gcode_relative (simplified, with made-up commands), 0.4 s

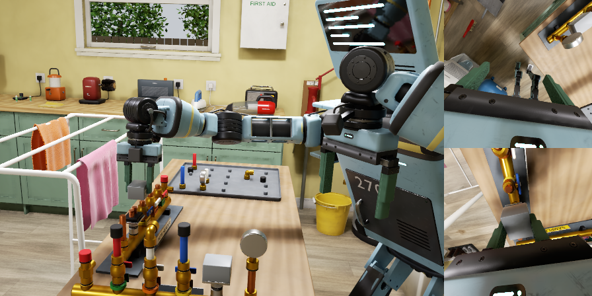R 672 -341 182, 7 11 -99, -81 59 0, 45. L 487 210 323, 0 0 -100, 0 -100 0, 110. Base. Camera 984 629 556, -49 -84 -25, -87 50 4

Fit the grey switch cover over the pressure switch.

T1 G91 G1 X17.8 Y11.6 Z-16.4 A0.2 B-0.1 C-1.9 S33.7
